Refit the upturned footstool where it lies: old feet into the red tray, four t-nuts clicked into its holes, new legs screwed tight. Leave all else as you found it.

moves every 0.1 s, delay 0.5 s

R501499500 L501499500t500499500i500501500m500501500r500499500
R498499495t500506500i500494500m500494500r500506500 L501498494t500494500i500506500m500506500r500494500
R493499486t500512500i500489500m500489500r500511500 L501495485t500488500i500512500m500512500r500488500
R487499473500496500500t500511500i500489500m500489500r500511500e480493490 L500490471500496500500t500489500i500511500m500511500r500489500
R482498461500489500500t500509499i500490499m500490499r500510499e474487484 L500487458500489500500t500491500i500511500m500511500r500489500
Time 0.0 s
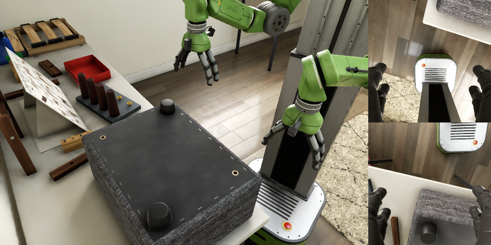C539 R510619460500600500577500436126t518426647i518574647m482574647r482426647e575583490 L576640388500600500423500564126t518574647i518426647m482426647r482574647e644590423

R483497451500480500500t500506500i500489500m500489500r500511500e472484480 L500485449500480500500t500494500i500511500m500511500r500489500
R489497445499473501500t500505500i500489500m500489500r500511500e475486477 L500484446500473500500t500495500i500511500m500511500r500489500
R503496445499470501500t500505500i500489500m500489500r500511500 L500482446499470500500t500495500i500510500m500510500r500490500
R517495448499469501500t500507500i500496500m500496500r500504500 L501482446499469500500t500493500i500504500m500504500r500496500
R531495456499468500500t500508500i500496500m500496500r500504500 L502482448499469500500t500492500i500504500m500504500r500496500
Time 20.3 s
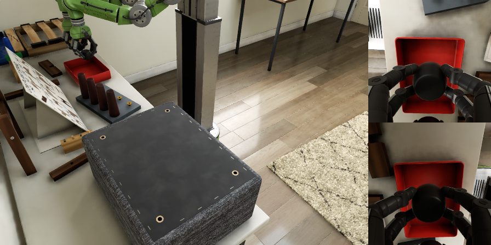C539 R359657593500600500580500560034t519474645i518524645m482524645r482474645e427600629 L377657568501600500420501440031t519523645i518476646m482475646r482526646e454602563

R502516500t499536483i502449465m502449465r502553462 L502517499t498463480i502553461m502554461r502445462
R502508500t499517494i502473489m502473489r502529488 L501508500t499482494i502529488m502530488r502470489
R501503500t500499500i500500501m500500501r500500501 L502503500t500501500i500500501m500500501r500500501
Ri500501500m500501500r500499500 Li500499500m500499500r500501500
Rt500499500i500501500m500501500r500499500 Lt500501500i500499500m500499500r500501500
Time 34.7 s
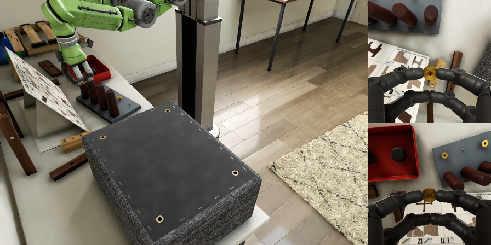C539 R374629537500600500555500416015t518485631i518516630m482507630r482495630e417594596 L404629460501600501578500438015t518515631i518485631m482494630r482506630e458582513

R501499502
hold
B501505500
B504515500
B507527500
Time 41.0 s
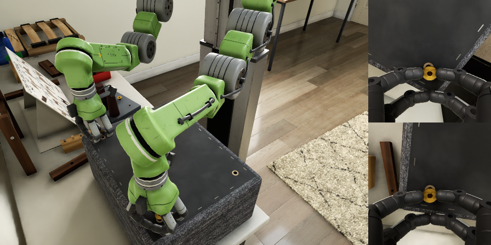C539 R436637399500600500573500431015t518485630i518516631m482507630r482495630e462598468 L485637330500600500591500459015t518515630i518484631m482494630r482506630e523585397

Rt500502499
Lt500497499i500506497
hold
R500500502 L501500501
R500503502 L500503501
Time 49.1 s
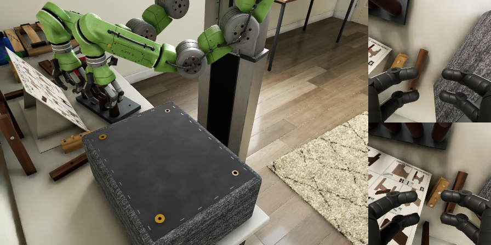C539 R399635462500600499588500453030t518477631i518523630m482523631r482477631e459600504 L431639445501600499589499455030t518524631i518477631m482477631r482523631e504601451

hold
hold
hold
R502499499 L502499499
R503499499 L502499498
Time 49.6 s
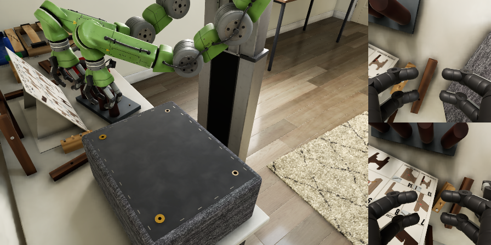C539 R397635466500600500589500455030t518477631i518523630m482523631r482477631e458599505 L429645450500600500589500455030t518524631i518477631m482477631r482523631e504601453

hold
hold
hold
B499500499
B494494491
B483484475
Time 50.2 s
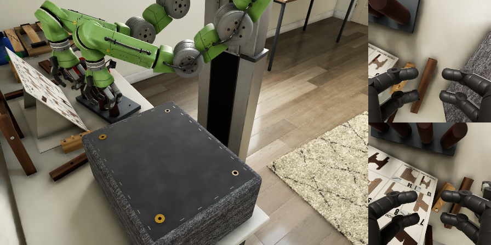C539 R398635466500600500589500455030t518477631i518523630m482523631r482477631e459599505 L429645450500600500589500455030t518524631i518477631m482477631r482523631e504601453

B470474458
B461467447
B458464443
B460466445
R501499497 B467472454
B479482470
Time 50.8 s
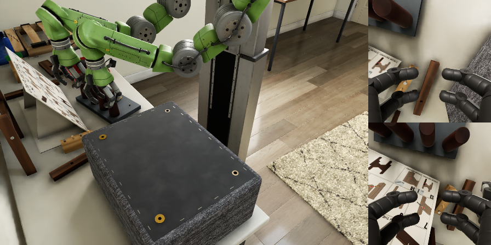C539 R396635475500600501587501451030t518477631i518523630m482523631r482477631e459599518 L427645458500600501587501451030t518524631i518477631m482477631r482523631e501602463

B492493487
hold
hold
hold
hold
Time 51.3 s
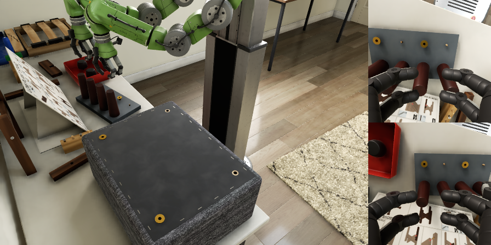C539 R395635531500600499577499436030t518477631i518523630m482523631r482477631e464599554 L422644508500600499577499436030t518524631i518477631m482477631r482523631e496602493

hold
hold
hold
hold
hold
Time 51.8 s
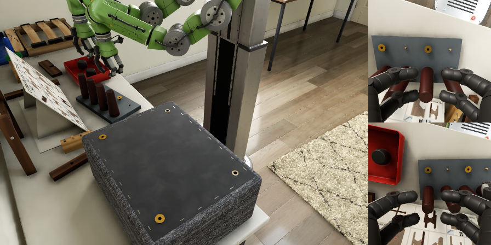C539 R395635530500600501576500435030t518477631i518523630m482523631r482477631e464599554 L422645507500600500576500435030t518524631i518477631m482477631r482523631e495601493

R501501499t500501500 L501501499t500499500
R501508502 L502507501
R502519502e504509501 L502515502
R502533501e506513502 L502526501e501504500
R501544500e507518502 L501534500e506504499
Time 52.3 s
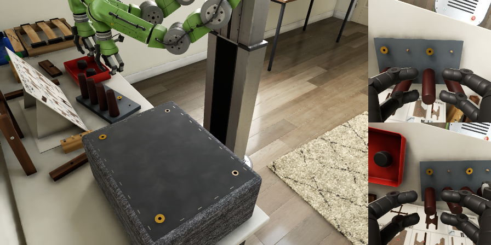C539 R395635531500600500576500435030t518477631i518523630m482523631r482477631e464599555 L422645508500600500576500435030t518524631i518477631m482477631r482523631e495601494

R501550500e504511502 L501539499e505505499
R501551499e506520502 L501541499e503504499
R502550500m500499500e504515501 L501540500e502504499
R501547500 L502538500
R502541500 L502532500
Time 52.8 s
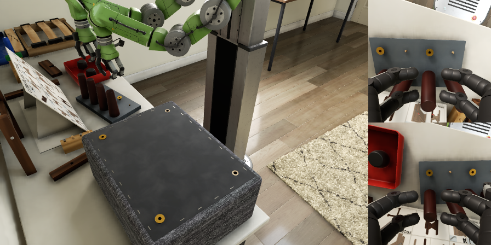C539 R396646532501600500576500435029t518478631i518523630m482523631r482477631e466605555 L422653509501600499576499435030t518523631i518477631m482477631r482523631e497603493

R502532500 L501525500
R501522500 L501518499
R502515500e500510500 L502512499e499499500
R501507500 Le499497500
L502501500
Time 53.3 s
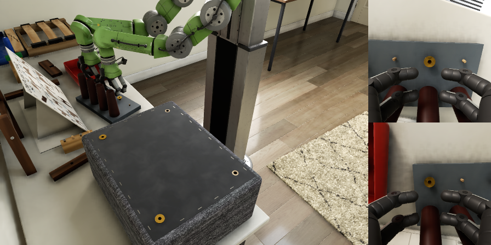C539 R395672532501600500576499435029t518478631i518523630m482522631r482477631e468611556 L422674509501600500576499435030t518523631i518477631m482477631r482523631e497605493

hold
Rt500502500i500497500m500497500r500503500 Lt500497500i500503500m500503500r500497500
Rt500505500i500495500m500495500r500505500 L501499500t500495500i500505500m500506500r500494500
Rm500495500r500505500 Li500505500
Rt500503500i500495500m500495500r500505500 Lt500497500i500505500m500506500r500494500
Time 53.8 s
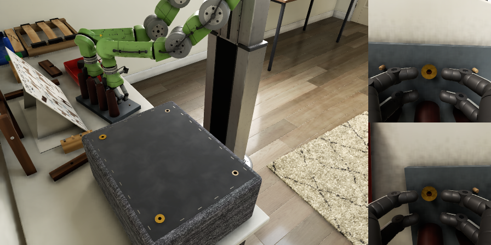C539 R395681531500600500576500435029t518478631i518523630m482522631r482477631e468614556 L422681508500600500576500435030t518523631i518477631m482477631r482523631e497604493

Rt500502500i500495500m500495500r500505500 Lt500498500i500505500m500506500r500494500
Rt500502500i500495500m500495500r500505500 Lt500497500i500505500m500506500r500494500
Rt500498500i500501500m500495500r500505500 Lt500502500i500499500m500506500r500494500
Ri500501500m500495500r500505500 Li500499499m500506499r500494499
Rm500495500r500505500 Lm500506499r500494499
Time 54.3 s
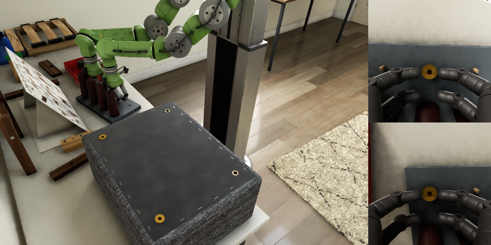C539 R395681532500600500576500435021t518482631i518519630m482518631r482482631e469614556 L422681509500600500576500435020t518518631i518482631m482483631r482517631e497604493

Rm500495500r500505500 Lm500505500r500495500
Rm500495500r500505500 Lt500495499i500504499m500502499r500498499
Rt500503499i500498499m500499499r500501499 Lt500493497i500508497m500505496r500495496
Rt500506498i500494498m500496497r500504497 Lt500493498
Rt500508497i500491496m500493495r500507495 Lt500496499i500506498m500504497r500496497
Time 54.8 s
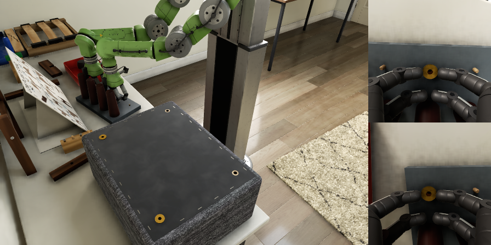C539 R395681532500600500576500435020t518481631i518517631m482510631r482489631e469614556 L422681509500600500576500435020t518519631i518483631m482491631r482509631e497604493

Rt500505499i500494498m500495498r500505498
Rm500496498r500504498
Lr500496498
hold
hold
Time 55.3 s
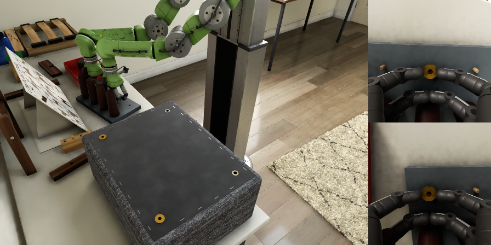C539 R395681532500600500576500435016t518484630i518516630m482506630r482493630e469614556 L422681509500600500576500435016t518516630i518484630m482494630r482506630e497604493

R501498500 L501498500
R501496500 L501496500
R501492500 L501492500
R501489500 L501488500
R502483500 L501479500
R501476500 L501470500
R501467500 L501458500
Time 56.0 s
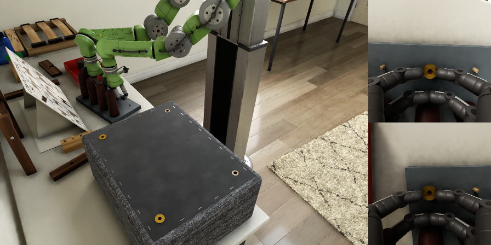C539 R395680532500600500576500435015t518484631i518516631m482506630r482493630e469614556 L422681509500600500576500435015t518516631i518484630m482494629r482506630e497604493

R501460499 L502449499
R501456499500498500500 L504444494500497500500
R503456498500496500500 L508447487500494499500
R508458492500493500500 L515459474500491499500
R514463485501491499500 L521471461500488499500
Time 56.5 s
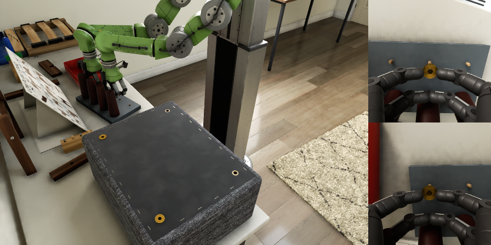C539 R395672532500600500576500435015t518484631i518516631m482506630r482493630e469612556 L422670509500600500576500435015t518516631i518484630m482494629r482506630e498604493

R521473478501490499500 L525482452500487499500
R526483472500490499500 L526486449499486499500
R529490469500490500500 L527489449499486499500
R530493469500491500500 L527489449499486499500
R530494468500491500500 L527489449500487499500
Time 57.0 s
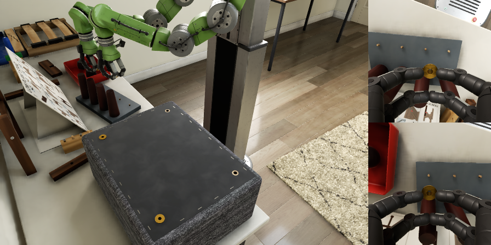C539 R397651530499600500580500441015t518484631i518516631m482506630r482493630e468606555 L426646501499600500582501442015t518516631i518484630m482494629r482506630e502603489

R530494469500490499500 L527489449500487499500
R530494468499490499500 L527490449499487499500
R530494468499491500500 L527490449499486499500
R530494468500491500500 L528491450499486499500
R530494469500490499500 L529492451499487500500
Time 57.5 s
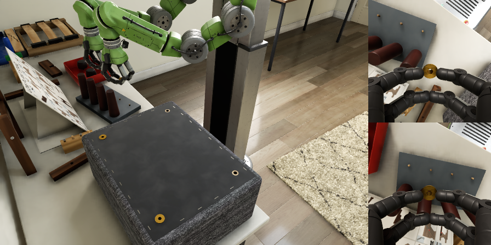C539 R411643515499600500589501455015t518484631i518516631m482506630r482493630e474604553 L439639475499600500593501464015t518516631i518484630m482494629r482506630e512603480

R529494469500490499500 L531495452499487500500
R530493469499490500500 L532496452500487499500
R530493469499490500500 L532497453500487499500
R530494469499491499500 L532497453499487499500
R529494469500491499500 L533497454499486500500
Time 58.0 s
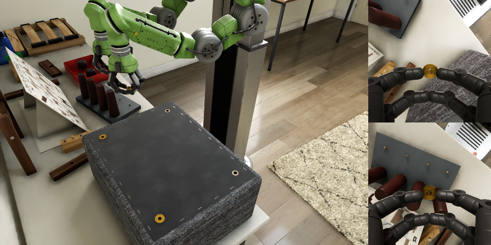C539 R426640498499600501596501472015t518484631i518516631m482506630r482493630e477602549 L452633449500600500599500487015t518516631i518484630m482494629r482506630e521599473

R529494469500490500500 L534497455499486500500
R529493469499490500500 L535497456499487499500
R529494469499491500500 L536497457499487499500
R529494470499491499500 L538496458499487500500
R530494470499490499500 L539497460499487500500
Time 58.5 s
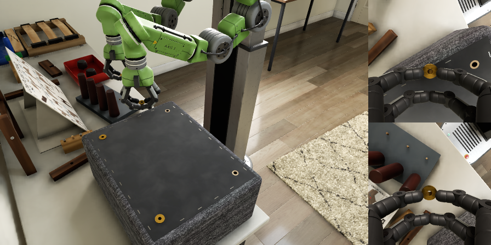C539 R441637481500600500599500489015t518484631i518516631m482506630r482493630e479600542 L469632424500600500599500511015t518516631i518484630m482494629r482506630e527597466

R530493469499490500500 L541497461500487499500
R529493470500490500500 L541496463500487499500
R529493470500490500500 L543496464499487500500
R529493470499490499500 L544497465499487500500
R529494470499491499500 L545496467499487499500
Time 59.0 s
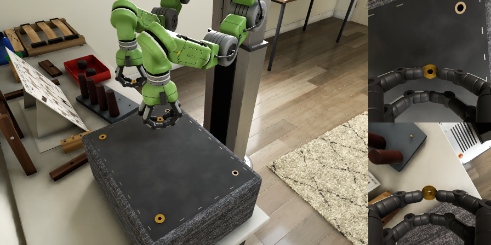C539 R456635464500600500600500506015t518484631i518516631m482506630r482493630e480597532 L487630401499600500594501535015t518516631i518484630m482494629r482506630e530596458

R529493470499491500500 L546496469499487499500
R529493470499491500500 L548496471499487499500
R528493471499490500500 L548496473499486500500
R526494473499490500500 L544496477499486500500
R522495478499491500500 L538497481499487500500
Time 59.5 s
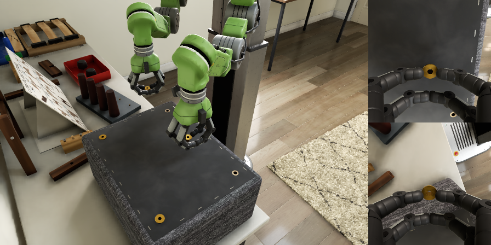C539 R471632447500600501597500524015t518484631i518516631m482506630r482493630e484593518 L509629381499600501583500556015t518516631i518484630m482494629r482506630e535594447

R517496484499492499500 L528497487500490499500
R511497490499494499500 L519497492500492499500
R505497496 L509498497
hold
L500498502499500500500
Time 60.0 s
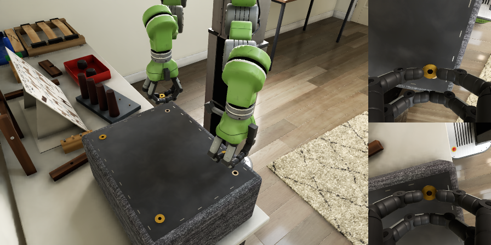C539 R486629432500600501591500540015t518484631i518516631m482506630r482493630e489587505 L533628366499600500567500574015t518516631i518484630m482494629r482506630e543592437

hold
hold
hold
hold
R499499503
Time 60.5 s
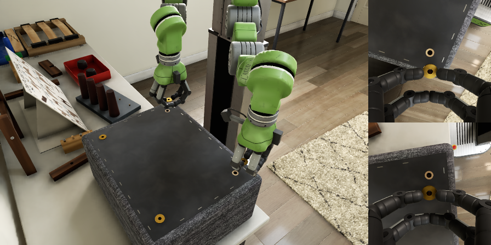C539 R490628427500600500588500547015t518484631i518516631m482506630r482493630e490585502 L540628362500600500560500580015t518516631i518484630m482494629r482506630e545592435

R499500504 L499498504
hold
R500499502
hold
hold
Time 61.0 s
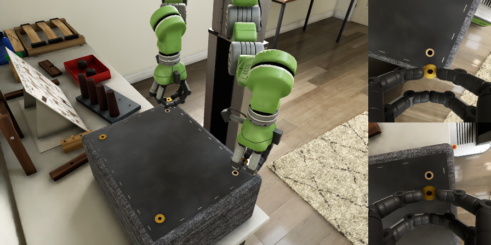C539 R489628427500600500588500547015t518484631i518516631m482506630r482493630e490585502 L540628362500600500560500580015t518516631i518484630m482494629r482506630e545592435

R498508506 L496508504
R496516509 L492516507e497510506
R496519509 L493519507e497508508
R498514505 L496515504e499504506
R500510503 L499510502e500504502
R501506502 L500506502
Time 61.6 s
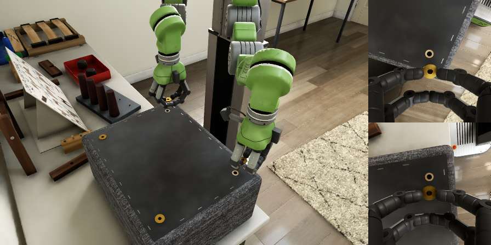C539 R489628428500600500588500547015t518484631i518516631m482506630r482493630e490586503 L540628363500600500560500580015t518516631i518484630m482494629r482506630e544593436

hold
hold
hold
hold
hold
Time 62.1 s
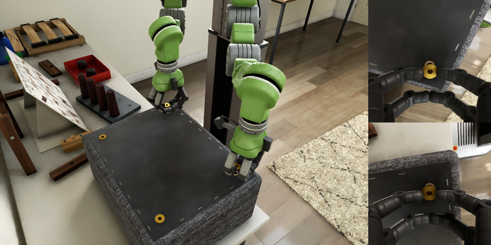C539 R488636430500600500589500547015t518484631i518516631m482506630r482493630e489591506 L537636364500600500560500580015t518516631i518484630m482494629r482506630e544596438

R500501501 L500501501
R500503501 L500503500
R500503501 L500503501
R500503502 L501502501
R500503502 L501503502
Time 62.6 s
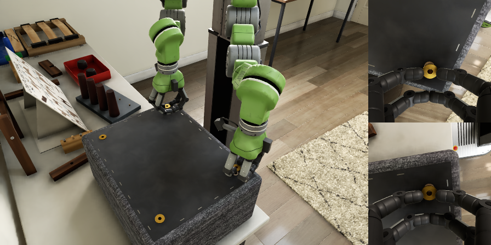C539 R488637430500600500588500547015t518484631i518516631m482506630r482493630e489591506 L537637365500600500560500580015t518516631i518484630m482494629r482506630e544596438

R500503502 L500502502
L500501502
hold
hold
hold
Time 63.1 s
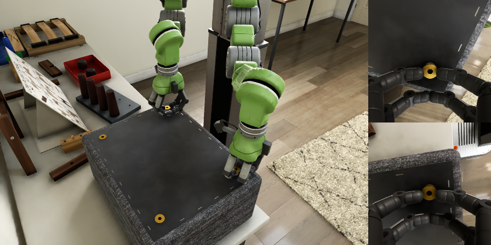C539 R488639430500600500588500547015t518485631i518516631m482506630r482493630e489592506 L537638364500600500560500580015t518516631i518484630m482494629r482506630e544597438

R500503502 L500503502
R500506502t500503498i500496498m500497498r500503498 L500506502t500497499i500505498m500503499r500497499
R500505501t500501499i500499499m500499499r500501499 Lt500499500i500502500m500501500r500499500
Rt500499500i500501500m500501500r500499500 L500500501t500501500i500499500m500499500r500501500
Rt500498500i500501500m500501500r500499500 Lt500502500
Rt500497500i500502500m500502500r500498500 Lt500503500i500497500m500498499r500502499
